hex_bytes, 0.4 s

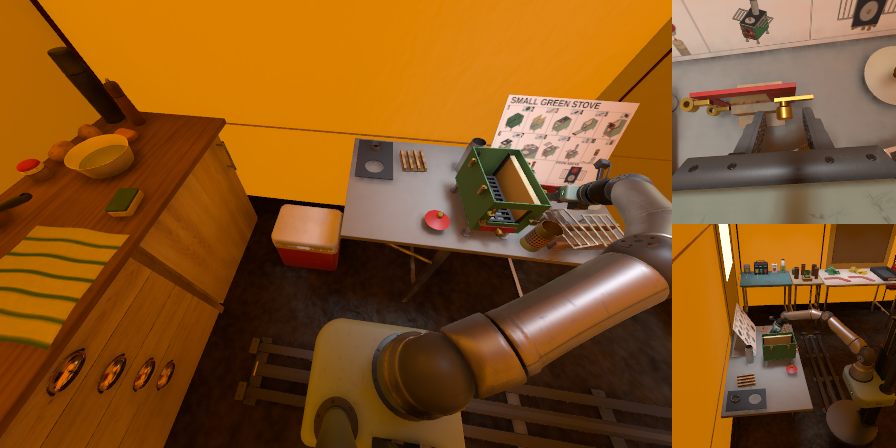R 767 613 531, 9 82 56, 99 0 -16, 44. Base. Camera 667, 0 82 57, 100 0 0

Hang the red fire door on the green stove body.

8037FB87D8077FA802996800800800
